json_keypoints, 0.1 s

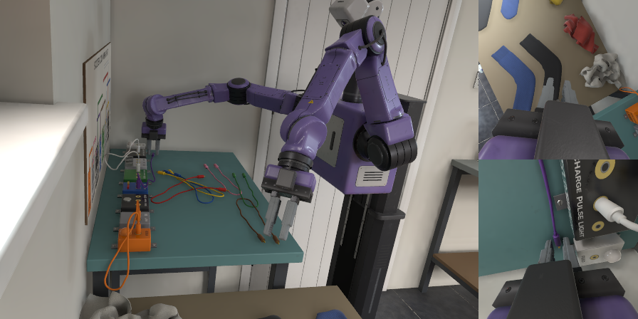R 588 -530 840, -3 -25 -97, 99 -14 1, 21. L 466 445 993, 34 42 -84, 77 -64 -1, 20. Base. Camera 777 1058 1349, -32 -90 -31, -95 30 11
{"right": {"points": [592.1, -500.7, 956.2, 568.1, -527.5, 839.9, 608.8, -533.3, 840.1]}, "left": {"points": [425.0, 394.4, 1093.7, 481.8, 432.1, 992.9, 450.8, 457.9, 993.2]}, "base": [0.0, 0.0, 0.000]}

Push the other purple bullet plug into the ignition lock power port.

{"right": {"points": [592.0, -500.7, 953.5, 568.0, -527.6, 837.2, 608.8, -533.4, 837.4]}, "left": {"points": [425.0, 394.8, 1093.6, 481.8, 432.5, 992.8, 450.7, 458.3, 993.1]}}
